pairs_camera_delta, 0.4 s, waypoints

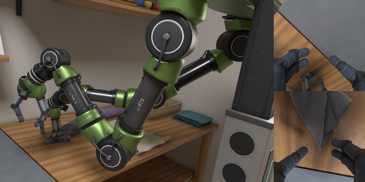R -393 188 1084, -25 93 25, 83 34 -44, 45, tips 0 -31 145, 12 31 146, -12 31 146. L -367 99 844, -18 94 28, -98 -18 -3, 39, tips 0 28 145, 12 -28 146, -12 -28 146. Base. Camera 533, 13 -96 -23

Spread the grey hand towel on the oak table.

R: position x=-3 y=+25 z=+4 rotation rx=-0.1 ry=+1.9 rz=+0.1 grip=-1 thumb thumb_x=+0 thumb_y=+0 thumb_z=+1 index index_x=+0 index_y=-1 index_z=+0 middle middle_x=+0 middle_y=+0 middle_z=+0 | L: position x=+0 y=+0 z=+0 grip=+1 thumb thumb_x=+0 thumb_y=+0 thumb_z=+0 index index_x=+0 index_y=+0 index_z=+0 middle middle_x=+0 middle_y=+0 middle_z=+0 | base forward=+0 left=+0 turn_left=+0.0
